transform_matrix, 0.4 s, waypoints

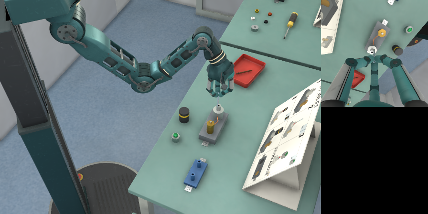R 546 -133 190, -1 -1 -100, -70 71 0, 1, tips 0 -9 152, 7 4 152, -8 4 152. Base. Camera 85 -1066 1272, 16 65 -75, 95 -30 -5
matrix: -0.712 -0.702 -0.007 0.546 -0.702 0.712 -0.006 -0.133 0.009 0.001 -1.000 0.190; gripper: 0.001; thumb: 0.000 -0.009 0.152; index: 0.007 0.004 0.152; middle: -0.008 0.004 0.152
base: 0.000 0.000 0.000

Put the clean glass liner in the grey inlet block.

matrix: -0.688 -0.725 -0.002 0.560 -0.725 0.688 0.003 -0.116 -0.001 0.003 -1.000 0.183; gripper: 0.000; thumb: 0.000 0.000 0.147; index: -0.006 -0.003 0.144; middle: 0.004 -0.002 0.144
